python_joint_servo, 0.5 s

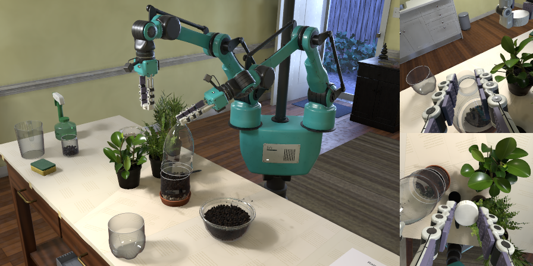R joints 36 43 71 0 89 -167, 572 -568 358, 0 0 -100, -75 -66 0, 32. L joints -39 36 108 42 35 131, 622 -432 323, 39 -81 -43, -90 -43 -1, 26. Torso joints 238. Camera 1992 -286 833, -92 -6 -38, -7 100 1
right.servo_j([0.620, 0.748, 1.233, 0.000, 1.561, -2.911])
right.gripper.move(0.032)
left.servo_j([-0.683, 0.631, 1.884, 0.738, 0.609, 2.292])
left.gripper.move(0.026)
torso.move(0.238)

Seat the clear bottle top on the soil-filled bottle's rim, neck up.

right.servo_j([0.620, 0.749, 1.232, -0.001, 1.561, -2.911])
right.gripper.move(0.027)
left.servo_j([-0.680, 0.632, 1.923, 0.765, 0.600, 2.269])
left.gripper.move(0.018)
